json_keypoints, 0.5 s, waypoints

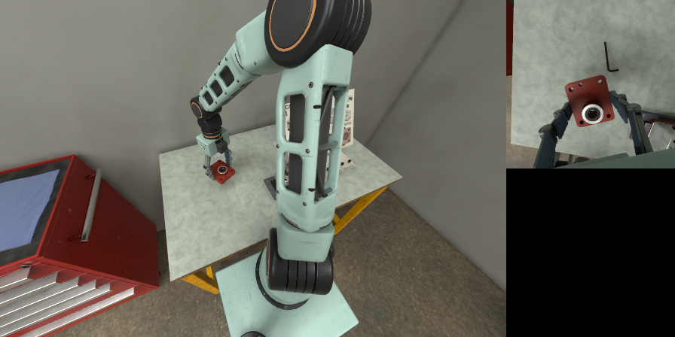R 457 53 129, 0 1 -100, 45 -89 -1, 84. Base. Camera -8 104 662, 59 -25 -76, -39 -92 0
{"arm": {"points": [457.0, 51.6, 249.3, 434.1, 99.0, 129.7, 480.5, 6.4, 128.9]}, "base": [0.0, 0.0, 0.000]}

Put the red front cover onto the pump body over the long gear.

{"arm": {"points": [429.8, -20.5, 281.3, 443.3, 24.5, 161.3, 416.7, -65.5, 161.3]}, "base": [-0.1, -0.1, 0.000]}
